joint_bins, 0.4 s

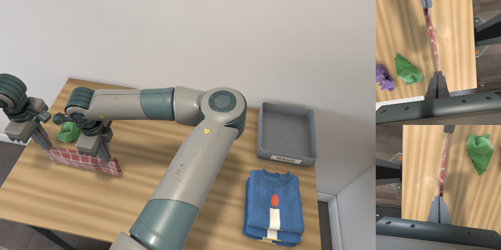R joints 96 21 -97 120 -87 83 8, 470 -26 168, 0 0 -100, 100 0 0, 2. L joints 91 43 -91 129 90 -90 -4, 468 177 168, 0 0 -100, -100 0 0, 2. Torso joints 713. Base. Camera 95 -354 961, 57 10 -81, 21 -98 2

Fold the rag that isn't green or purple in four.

128 127 128 128 128 128 129 4 128 129 128 128 128 128 127 4 128 149 40 123
